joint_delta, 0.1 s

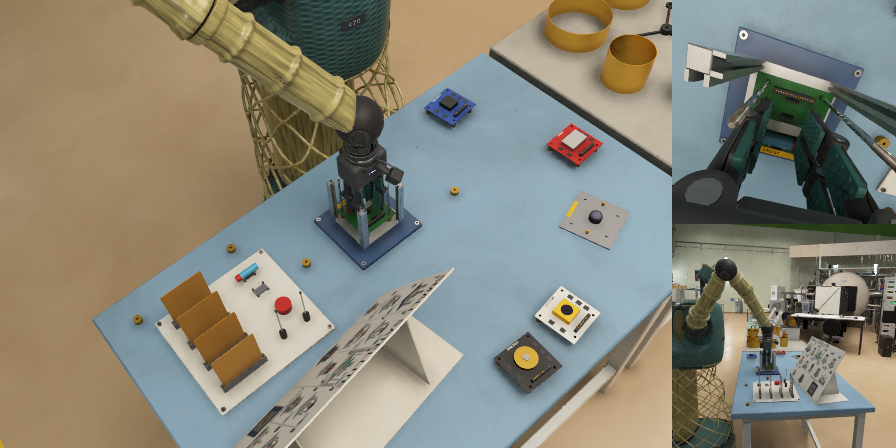R joints 144 29 23 129 -63 -42 49, 564 -192 958, 0 0 -100, 18 -98 0, 34. Torso joints 634. Base. Camera 1289 -560 2056, -53 22 -82, 49 87 -8

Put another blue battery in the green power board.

R504501499502501500500500 B500500500
